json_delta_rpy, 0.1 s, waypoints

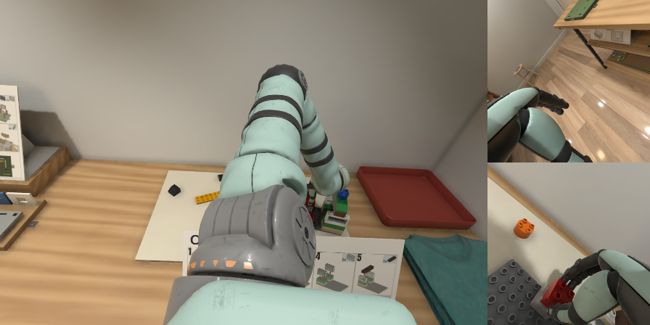R -169 -670 865, 0 0 -100, -15 -99 0, 27, tips 13 19 105, 20 58 105, 6 59 105. L 306 152 921, -5 0 -100, -100 0 5, 81, tips 13 10 103, 18 -89 104, 3 -89 105. Base. Head -84 38. Camera 32 -88 1447, 4 -78 -62, -99 -11 6

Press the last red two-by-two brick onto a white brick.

{"right": {"position": {"x": 0.1, "y": -0.2, "z": -0.7}, "grip": 0.15, "thumb": {"thumb_x": 1.9, "thumb_y": 15.0, "thumb_z": -3.3}, "index": {"index_x": -1.1, "index_y": -8.9, "index_z": -2.1}, "middle": {"middle_x": -0.3, "middle_y": -4.9, "middle_z": -1.6}}, "left": {"position": {"x": -0.3, "y": 0.2, "z": 0.1}}, "base": {"forward": 0.2, "left": -0.6, "turn_left": 0.0}, "head": {"pan": 0.3, "tilt": 0.1}}
